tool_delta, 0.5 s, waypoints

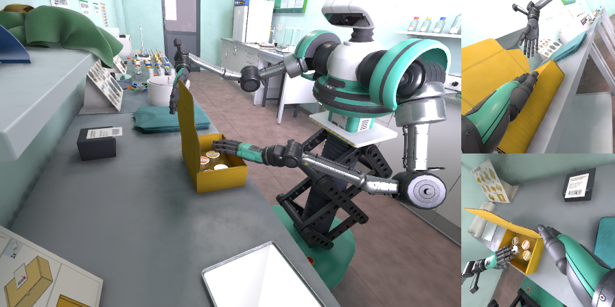R -123 265 886, 75 43 -51, -67 52 -54, 30, tips 56 104 75, 27 144 97, 4 153 102, -18 145 97, -40 123 85. L 48 442 685, -45 86 24, 75 51 -42, 30, tips 55 -104 75, 27 -144 97, 4 -153 102, -18 -145 97, -40 -123 85. Base. Camera 1244, 3 50 87, 100 -7 0

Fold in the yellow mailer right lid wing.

R501503498500500500499t500500501i500500500m500500500r500500500l500500500 L500506511500500500499t500500500i500500500m500500501r500500500l500500500 B500500500
